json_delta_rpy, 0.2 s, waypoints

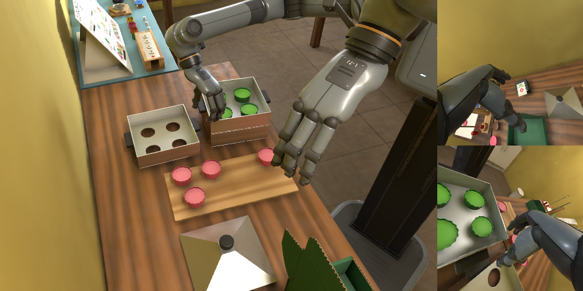R 402 -522 138, 19 2 -98, -11 99 0, 68, tips 17 4 126, 27 87 125, 6 89 125, -16 87 121. L 602 -79 471, 0 0 -100, -100 0 0, 96, tips 17 13 122, 29 -106 123, 6 -107 125, -18 -107 121. Base. Camera 948 88 840, -48 -49 -72, -72 70 0

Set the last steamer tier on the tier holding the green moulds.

{"right": {"position": {"x": 40.3, "y": -2.5, "z": -8.4}, "rotation": {"roll": -4.1, "pitch": 2.9, "yaw": -8.1}, "grip": 0.60, "thumb": {"thumb_x": 0.0, "thumb_y": 2.0, "thumb_z": -2.0}, "index": {"index_x": -1.0, "index_y": -11.0, "index_z": 0.0}, "middle": {"middle_x": 0.0, "middle_y": -12.0, "middle_z": 0.0}, "ring": {"ring_x": 1.0, "ring_y": -12.0, "ring_z": 0.0}}, "left": {"position": {"x": -0.1, "y": 0.0, "z": 0.1}, "rotation": {"roll": 0.0, "pitch": -0.1, "yaw": 0.0}}, "base": {"forward": -0.1, "left": 0.0, "turn_left": 0.0}}
